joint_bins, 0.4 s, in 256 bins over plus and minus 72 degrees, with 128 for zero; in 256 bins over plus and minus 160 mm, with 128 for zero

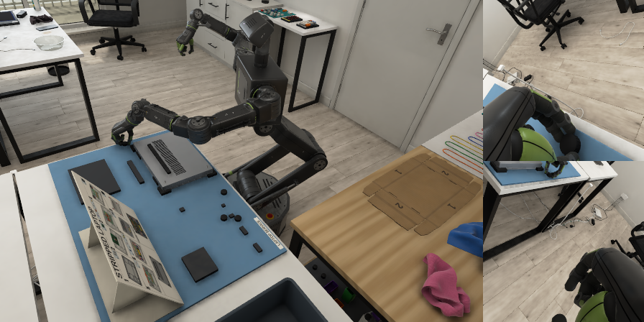R joints 99 105 -71 103 118 -88 -36, 304 -478 206, 0 0 -100, 76 64 0, 17, tips 17 24 107, 17 70 108, 7 43 74, -10 40 66, -21 39 59. L joints 82 19 -85 66 59 -59 39, 656 58 24, 0 0 -100, -97 25 0, 18, tips 15 -30 124, 24 -64 126, 6 -63 125, -10 -40 64, -21 -39 57. Torso joints 260. Base. Camera 491 1351 954, -23 -74 -64, -97 24 7

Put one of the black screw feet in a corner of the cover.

128 128 128 128 128 128 128 47 128 128 128 128 128 128 128 128 128 128 128 128 128 128 128 130 128 129 129 129 126 127 9 128 128 128 128 129 127 128 129 127 128 128 125 128 127 126 128 128 128 128
